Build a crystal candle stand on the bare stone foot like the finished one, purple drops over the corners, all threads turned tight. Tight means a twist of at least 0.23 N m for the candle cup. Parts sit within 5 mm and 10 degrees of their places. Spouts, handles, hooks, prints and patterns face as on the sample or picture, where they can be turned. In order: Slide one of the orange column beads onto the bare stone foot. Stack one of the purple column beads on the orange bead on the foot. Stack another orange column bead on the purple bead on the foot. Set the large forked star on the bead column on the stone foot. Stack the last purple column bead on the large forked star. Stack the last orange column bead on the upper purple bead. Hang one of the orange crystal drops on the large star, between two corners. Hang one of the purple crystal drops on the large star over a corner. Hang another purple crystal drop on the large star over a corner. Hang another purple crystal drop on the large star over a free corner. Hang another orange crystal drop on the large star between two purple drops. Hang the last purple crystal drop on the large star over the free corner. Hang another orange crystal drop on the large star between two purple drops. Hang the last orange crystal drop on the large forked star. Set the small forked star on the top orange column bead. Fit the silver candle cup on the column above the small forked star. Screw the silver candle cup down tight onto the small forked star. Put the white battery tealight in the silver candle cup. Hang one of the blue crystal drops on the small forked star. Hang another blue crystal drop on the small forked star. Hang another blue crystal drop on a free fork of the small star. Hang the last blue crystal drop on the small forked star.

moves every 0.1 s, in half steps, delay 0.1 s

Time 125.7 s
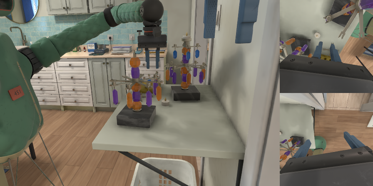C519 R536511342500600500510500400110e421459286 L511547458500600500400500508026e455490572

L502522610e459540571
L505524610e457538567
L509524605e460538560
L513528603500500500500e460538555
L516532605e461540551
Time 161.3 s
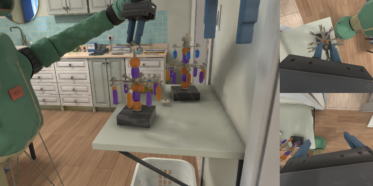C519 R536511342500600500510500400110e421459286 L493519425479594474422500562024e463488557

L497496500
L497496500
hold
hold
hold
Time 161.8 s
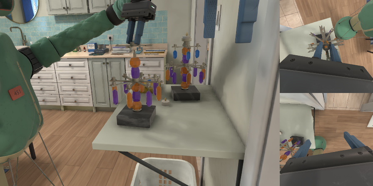C519 R536511342500600500510500400110e421459286 L493519425479594473422500562024e463488557

hold
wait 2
L497504500
L500512500
L500518500
L499516502
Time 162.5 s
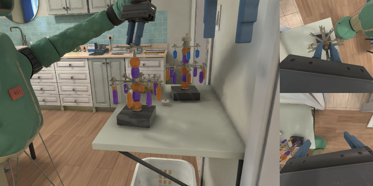C519 R536511342500600500510500400110e421459286 L493521425479594473422500562024e464489557

L499516502
L498516503
L496518502
L496516502
L497514500
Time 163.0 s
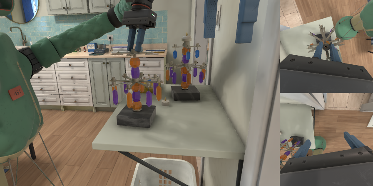C519 R536511342500600500510500400110e421459286 L493525425479594473422500562024e465491558

L499510502500500500514
hold
hold
hold
hold
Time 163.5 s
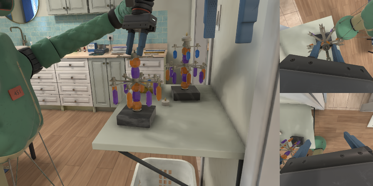C519 R536511342500600500510500400110e421459286 L493528424479594473422500562038e465493558

hold
L499486504500498500500e501496496
L502472511502494501500e497490498
L513448524503486502500e489478502
L525436540506480502503e484474506
L542438565509472504500e477476518
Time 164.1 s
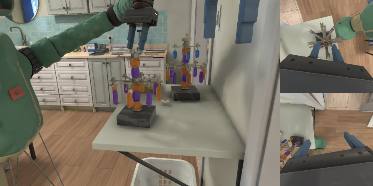C519 R536511342500600500510500400110e421459286 L496519429480594474417498555038e462487559

L552456582511468505504e478486524
L561472590511466505500e477492528
L564486593511466505500e481498526
L565490595511464505500e484502526
L565490595512462504503e484500523
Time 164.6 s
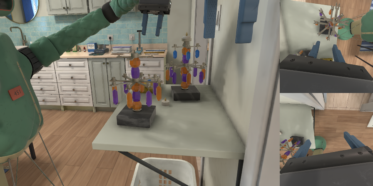C519 R536511342500600500510500400110e421459286 L512513451482596477405489527042e454484568

L563490594512462504500e487500518
L561490593512460504500e488498513
L563492594512458504500e490498510
L563490597512458504500e493496507
L563492594512458504500e499498502
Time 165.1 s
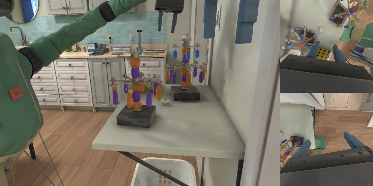C519 R536511342500600500510500400110e421459286 L527511473485597481401484494045e450483573

L563490594512456504503e501498498
L561492593512456501500e503498495
L561490593512456501500e504498491
L563494594512454501500e509500487
L565500595512452501503e514502483
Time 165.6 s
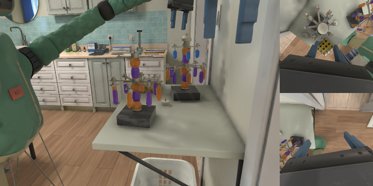C519 R536511342500600500510500400110e421459286 L544510496489598486412483455048e447481575

L564514593512446501500
L559534589512442501500
L550560575513440499500
L539582560513440499504
L525596537511446498500e516528502
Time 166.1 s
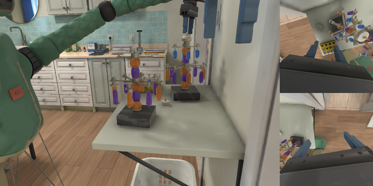C519 R536511342500600500510500400110e421459286 L560521519494599492449490415055e448483575

L515608523510450497500e515532506
L504608508507458497500e515532506
L499610504505462496500e515534506
L499610502504464498500
L499610502504466498503
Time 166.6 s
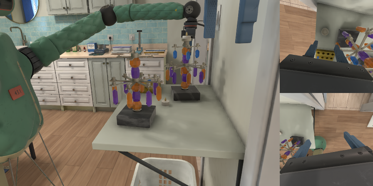C519 R536511342500600500510500400110e421459286 L563550522498600497485496401055e449490579

L499610502504468498500
L499608502504470498504
L498590503502476497500e522532494
L497572500502484497500
L497544500501490498500
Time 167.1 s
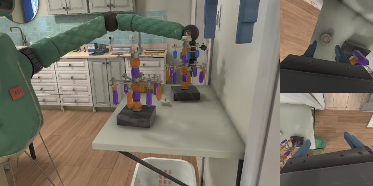C519 R536511342500600500510500400110e421459286 L563575522500600499509499400059e452497580

L497522500500494500500
L498508503
hold
L499500502
hold
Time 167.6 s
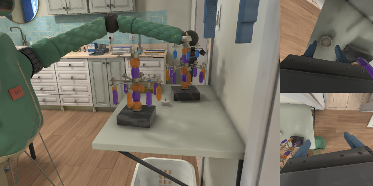C519 R536511342500600500510500400110e421459286 L563579522500600499511500401059e452498580

L497498500
hold
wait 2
L496508502
L496520502501500498500
L496532502
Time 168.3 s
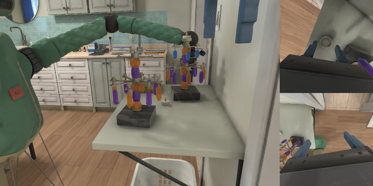C519 R536511342500600500510500400110e421459286 L563581522500600500511500401059e452499581

L496534502
L496526502
L496514502
hold
hold
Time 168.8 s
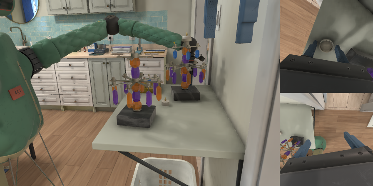C519 R536511342500600500510500400110e421459286 L563587522500600500511500401059e453502581

L499496502500500500479
L499498502
hold
hold
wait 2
L499486502500498500500
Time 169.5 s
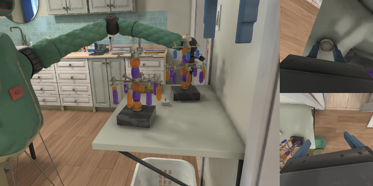C519 R536511342500600500510500400110e421459286 L563587522500600500511500401043e453502581

L497470500500496500500
L496442502498492499500
L491418506500488500500e495470489
L489396509500482500500e488458489
L483390510500480500500e487458491
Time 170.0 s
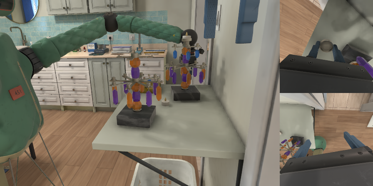C519 R536511342500600500510500400110e421459286 L562572523500600500520500402043e450494581

L481388513500480500500e485462494
L480388515500478500500e485464494
L480388515500476500500e484462491
L480386515500474500500e484460488
L475388507500472500500e486460485
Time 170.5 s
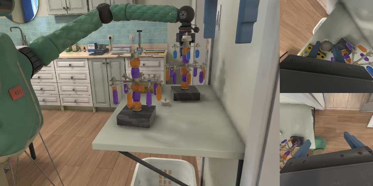C519 R536511342500600500510500400110e421459286 L558546526501600500537500407043e443485582

L468388497500468500500e486458482
L459398478500466500500e485456480
L453410459500462500500e486454475
L447432437499462502500e491456471
L444450423499462502500
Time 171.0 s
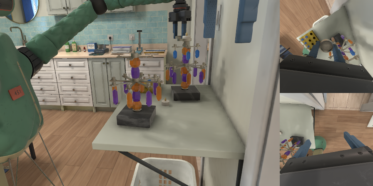C519 R536511342500600500510500400110e421459286 L547520518501600500566500425043e434469579

L442470409500464500500
L443486408500468500500
L442494402500468500500
L442496402499470502500e507466456
L443496405499470502500e507466453
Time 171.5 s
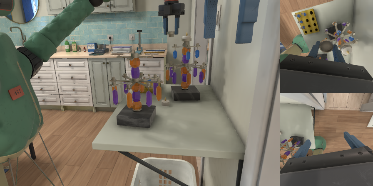C519 R536511342500600500510500400110e421459286 L533516494500600501585500448043e431459571

L442498402497470500500e506466450
L444498403498472499500
L444498403500472500500
L442496402500472500500
L443496405499474502500
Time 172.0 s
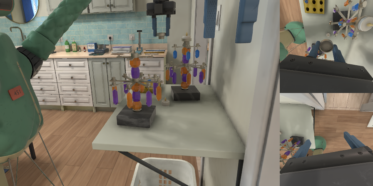C519 R536511342500600500510500400110e421459286 L519516468500600501596500471043e430448559

L444496403497476500500
L444498403498476499500e507466429
L444498406500478500500e505466425
L441496404500478500500
L443502408500480500500
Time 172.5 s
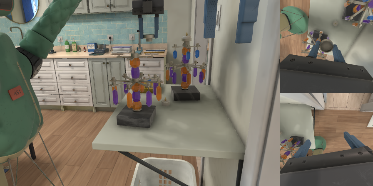C519 R536511342500600500510500400110e421459286 L505516443500600501600500492043e428439542

L444504410498482499500
L451508431497486500500
L462506450499490502500
L475504473499494502500
L488500486
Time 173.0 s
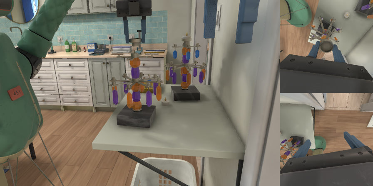C519 R536511342500600500510500400110e421459287 L494518427500600501600500503043e427434531

L495498497
L496498499
hold
hold
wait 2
L499502502
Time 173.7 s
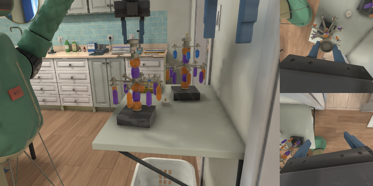C519 R536511342500600500510500400110e421459287 L494519425500600500600500504043e427433530

L500508500498500499500
L498512499
L497510500
L497508500
L499506502
